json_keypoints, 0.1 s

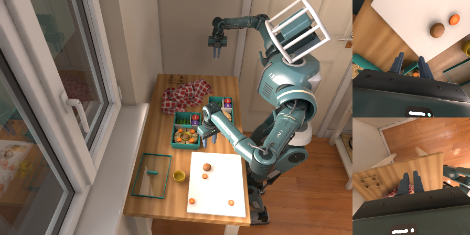R 359 -401 154, -1 0 -100, -100 1 1, 13. L 392 259 84, -1 -1 -100, 82 57 -1, 39. Base. Camera 438 1136 1099, 9 -71 -70, -100 -10 -3
{"right": {"points": [359.6, -400.1, 273.6, 375.3, -400.8, 153.5, 342.8, -400.4, 153.7]}, "left": {"points": [393.2, 259.4, 204.1, 416.4, 275.4, 83.8, 368.0, 241.9, 84.4]}, "base": [0.0, 0.0, 0.000]}

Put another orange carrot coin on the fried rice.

{"right": {"points": [359.6, -399.9, 273.6, 375.2, -400.7, 153.5, 342.7, -400.3, 153.6]}, "left": {"points": [399.4, 321.8, 203.9, 423.1, 336.8, 83.6, 373.3, 305.3, 84.2]}}
